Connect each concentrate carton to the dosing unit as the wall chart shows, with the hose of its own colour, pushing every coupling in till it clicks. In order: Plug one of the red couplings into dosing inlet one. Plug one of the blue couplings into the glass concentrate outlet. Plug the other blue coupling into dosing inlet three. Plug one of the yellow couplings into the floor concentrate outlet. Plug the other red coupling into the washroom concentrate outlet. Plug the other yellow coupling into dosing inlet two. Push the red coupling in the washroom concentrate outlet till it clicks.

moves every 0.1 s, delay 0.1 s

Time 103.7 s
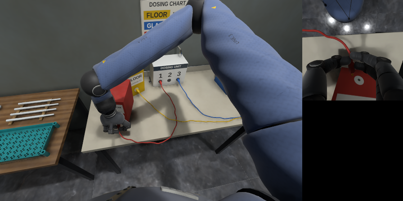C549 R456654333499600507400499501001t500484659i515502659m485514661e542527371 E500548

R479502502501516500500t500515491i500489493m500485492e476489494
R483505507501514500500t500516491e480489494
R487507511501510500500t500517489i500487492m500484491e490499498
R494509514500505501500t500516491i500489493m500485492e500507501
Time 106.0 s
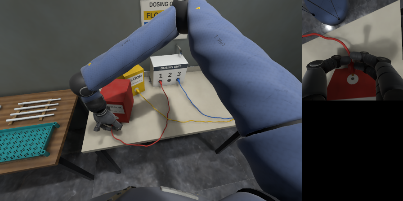C549 R447659339500600508404498526001t500484660i515502659m485513662e534526369 E500548

Rt500510495m500490495
Ri500494497
hold
Rt500510494
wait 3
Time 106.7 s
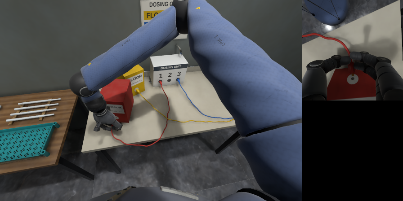C549 R447658339500600508404498526001t500484660i515502660m485513662e534526369 E500548

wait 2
Rt500511493i500494496m500489494
Rt500510494m500490495
hold
Ri500494497
hold
Rt500511494i500494496m500489494
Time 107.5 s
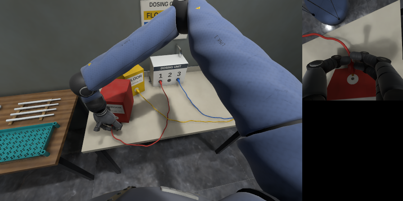C549 R447659339500600508404498526001t500484660i515502660m485513662e534526369 E500548

Rt500512493i500493496
Rt500510495i500494497m500490495
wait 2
R499499500t500510494
R500498501497501500500
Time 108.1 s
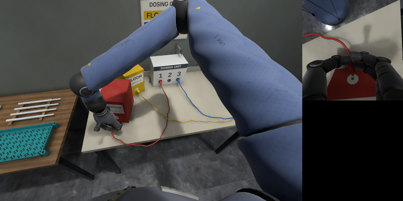C549 R447658339500600508404498526001t500484660i515502660m485513662e534526369 E500548

R500498502495502500500
R501498504495502500500t500511493i500494496m500489494
R500498503496502500500t500510494m500490495
R500498503
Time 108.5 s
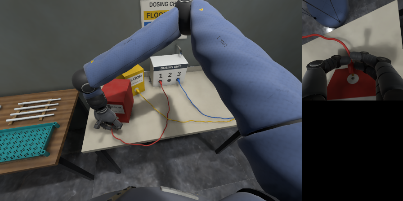C549 R447658340501600502404500528001t500484660i515502660m485513662e537527370 E500548

R500499505i500494497
R500499506
R500499506
R500499508
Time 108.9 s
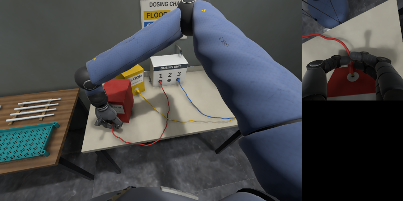C549 R447658343501600500404500529001t500483660i515502659m485513662e540528371 E500548

R500499510500500499500
R500499510500500495500t500512493m500490494
R499500509500500493500t500513492i500492496m500488494
R499500508500500501500t500515491i500491495m500487493
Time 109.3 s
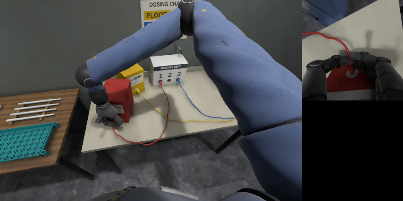C548 R447658346503600500404503529001t500483660i515502659m485513662e538527371 E500548

R501499508501500510500t500517490i500490494m500486492e533504506
R502498509501500505500t500519488i500489493m500485491
R501498506500500496500t500520487i500487492m500483490
R499498501499501497500
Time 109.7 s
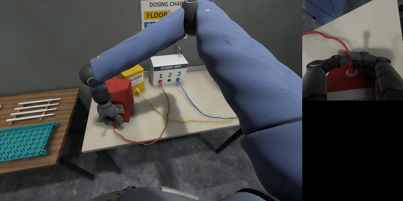C548 R447658348499600501404499529001t500483660i515501659m485512661e541527371 E500548

R499499497499501501500
R501499497499501502500
hold
hold
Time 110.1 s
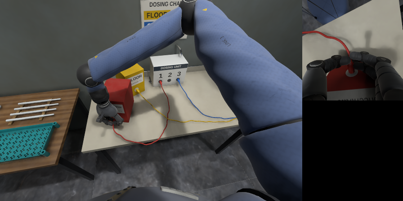C549 R447658347501600500404501528001t500484660i515502659m485512661e541527371 E500548

Rt500517488i500491493m500486491
Rt500504494i500506498m500499495
Rt500489498i500522500m500512498
Rt500483501i500527502m500512499
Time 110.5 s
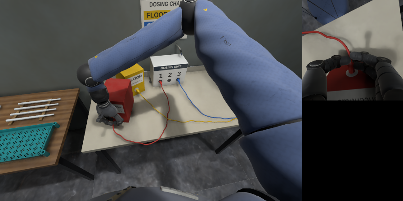C549 R447658347501600500404501528001t500484659i515503658m485513661e541527371 E500548

R498498498t500481503i500525502m500517500
Rt500489502m500517500
Rt500496501i500506500m500515500
Rt500501500m500511499
